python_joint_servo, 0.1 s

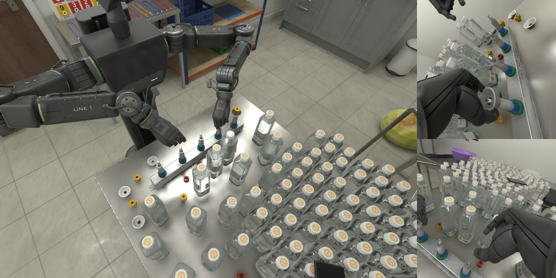R joints 126 46 -115 126 77 -46 90, 463 -49 250, -6 41 -91, 99 15 0, 18, tips 12 18 105, 13 61 105, 6 36 62, -8 34 55, -18 33 50. L joints 87 65 -88 128 76 -53 3, 451 158 145, 15 9 -98, -50 87 0, 17, tips 13 -18 104, 13 -57 105, 6 -38 53, -8 -34 48, -18 -34 43. Torso joints 687. Base. Camera 831 -242 823, -43 38 -82, 64 77 3
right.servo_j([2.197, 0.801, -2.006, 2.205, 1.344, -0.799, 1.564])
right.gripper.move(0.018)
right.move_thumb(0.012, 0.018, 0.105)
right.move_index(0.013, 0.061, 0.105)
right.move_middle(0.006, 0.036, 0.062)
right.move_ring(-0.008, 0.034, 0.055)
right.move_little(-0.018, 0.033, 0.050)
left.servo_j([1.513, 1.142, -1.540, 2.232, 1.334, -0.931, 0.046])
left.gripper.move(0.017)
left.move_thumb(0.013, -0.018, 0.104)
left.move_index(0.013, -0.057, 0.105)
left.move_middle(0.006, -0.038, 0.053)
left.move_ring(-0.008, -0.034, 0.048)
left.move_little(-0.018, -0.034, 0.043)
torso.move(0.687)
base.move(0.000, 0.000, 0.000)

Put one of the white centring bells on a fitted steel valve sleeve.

right.move_index(0.013, 0.060, 0.105)
right.move_middle(0.006, 0.036, 0.061)
right.move_ring(-0.009, 0.034, 0.055)
left.servo_j([1.503, 1.143, -1.545, 2.232, 1.320, -0.923, 0.048])
left.gripper.move(0.002)
left.move_thumb(0.014, -0.029, 0.101)
left.move_index(0.014, -0.046, 0.102)
left.move_ring(-0.008, -0.035, 0.047)
